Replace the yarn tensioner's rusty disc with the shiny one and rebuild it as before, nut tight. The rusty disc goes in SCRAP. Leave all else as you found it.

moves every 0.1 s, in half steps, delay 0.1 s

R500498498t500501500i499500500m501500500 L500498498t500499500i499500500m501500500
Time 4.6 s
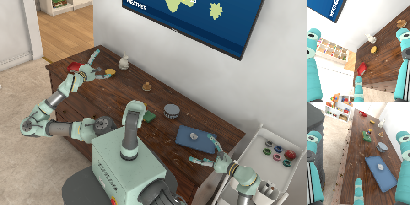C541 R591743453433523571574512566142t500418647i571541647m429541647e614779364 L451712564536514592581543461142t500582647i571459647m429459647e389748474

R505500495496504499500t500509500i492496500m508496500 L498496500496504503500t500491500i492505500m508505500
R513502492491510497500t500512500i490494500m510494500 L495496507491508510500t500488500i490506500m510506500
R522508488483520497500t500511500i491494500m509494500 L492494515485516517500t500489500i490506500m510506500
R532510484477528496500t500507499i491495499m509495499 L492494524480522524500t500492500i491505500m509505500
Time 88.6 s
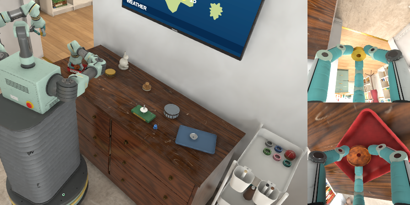C541 R393798682494592539493538408042t500472647i525514647m475515646e445743607 L329748704502593536403511477024t500520647i517490646m482491647e273712642

hold
Rt500505498i494497498m505496498
R500496498500502500500t500501500i499500500m501500500 Lt499490496i490507495m513508493
Rt500498500i501501500m499501500
R500496498500502502500t500497500i503501500m498501500
R502496498500502502500t500496500i503502500m497501500
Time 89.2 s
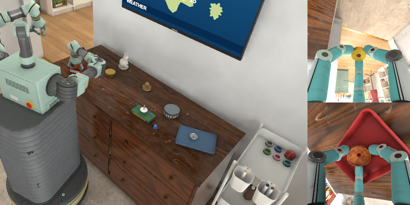C541 R393798682494592539492538408045t500470647i526515647m473516647e444743607 L329748704502593537403511477024t500520647i517490646m482490647e273712642

R501492496t500495500i504503500m496502500
R501476496
R501454496i503502500
R507428495i501501500
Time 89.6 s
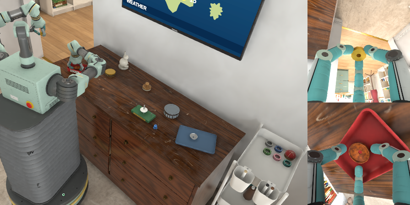C541 R393797682494592539491538408054t500465647i530517647m470518647e445742607 L329748704502593536403511477024t500520647i517490646m482490647e273712642

R518416489500498500500
R549420476500494498500
R582436460501492494500
R611454447500490488500
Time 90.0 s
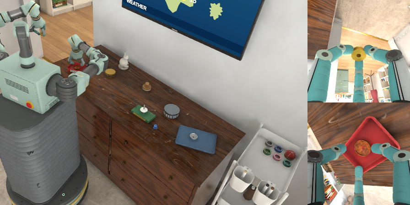C541 R397785680494592539493538408056t500464647i531518647m469518647e448735607 L329748704502593536403511477024t500520647i517490646m482490647e273712642

R624466442499490484500
R628472440499488482500
R627474438497486482500
R625474438497486484500
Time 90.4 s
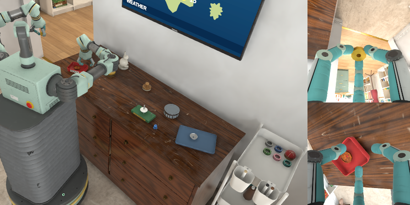C541 R417779671499592539502539408056t500464647i531518647m469518647e465728600 L329748704502593537403511477024t500520647i517490646m482490647e273712642

R628476440495484485500
R628476440495484485500
R628476440495484483500e573478431
R628474440495484483500
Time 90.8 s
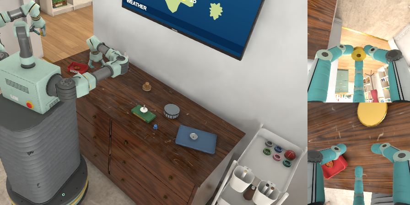C541 R438775662504593537513536408056t500464647i531518647m469518647e480723589 L329748704502593536403511477024t500520647i517490646m482490647e273712642

R628476440493484483500
R628474440493484483500
R628474440493484483500
R628476440493484483500
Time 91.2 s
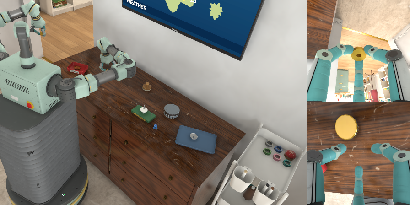C541 R458772653510593535525532409056t500464647i531518647m469518647e492719576 L329748704502593536403511477024t500520647i517490646m482490647e273712642

R628476440493484483500
R628476440493486483500 Lt499490496i490507495m513507494
R626476440491486483500
R628474440491488483500
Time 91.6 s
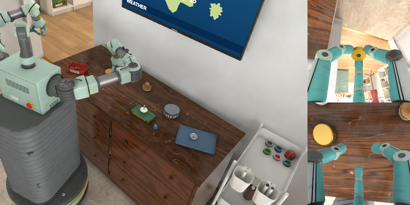C541 R479768643516593533536525410056t500464647i531518647m469518647e500715562 L329748704502593537403511477024t500520647i518490646m483490647e273712642

R626476440489488482500
R624476441491490483500
R616478444494492487500
R598482453497494492500
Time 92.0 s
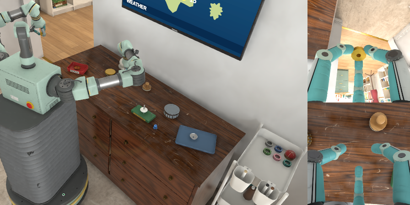C541 R500765634523593529544517412056t500464647i531518647m469518647e505712550 L329748704502593537403511477024t500520647i518491646m483490647e273712642

R573484465
R543490479
R520494488500498498500
hold
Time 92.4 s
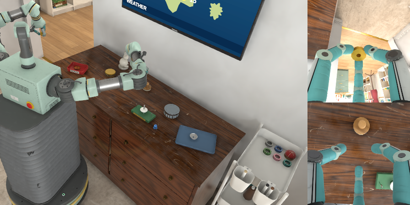C541 R512763629524593528546515413056t500464647i531518647m469518647e507712542 L329748704502593537403511477024t500520647i518491646m483490647e273712642

hold
R500496498500500500500
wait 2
B499498500
B498492499
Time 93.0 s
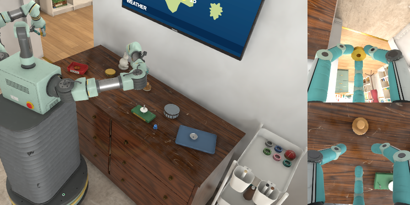C541 R512763628524593528547515413056t500464647i531518647m469518647e507712541 L329748704502593537403511477024t500520647i518491646m483490647e273712642

Li489505495m512509494 B495483497
B493473495
B490463493
B488454491
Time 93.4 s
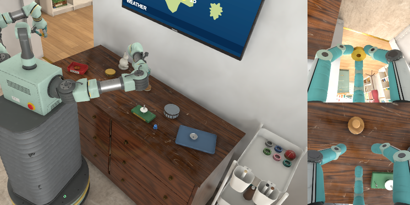C541 R517762624525593528546514412056t500464647i531518647m469518647e512712536 L334749701502593536403511478024t500520647i517490646m482490647e278712639

B485447490
B483441489
B482436488
B481432487
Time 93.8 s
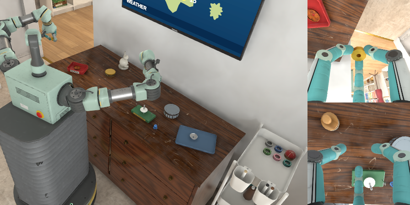C541 R536763606525593527544514411056t500464647i531518647m469518647e528712519 L355748688503593536402511481024t500520647i517490646m482490647e297712628

B480429486
B479427486
Li490507495m513507493 B479427486
B480428487
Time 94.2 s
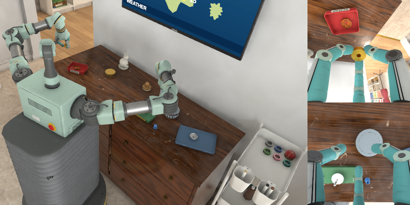C541 R560763581526593527540514410056t500464647i531518647m469518647e549712494 L383748670504593536402511484024t500520647i517490646m482490647e323712612

B481431487
B482435488
B483440488
B485446490
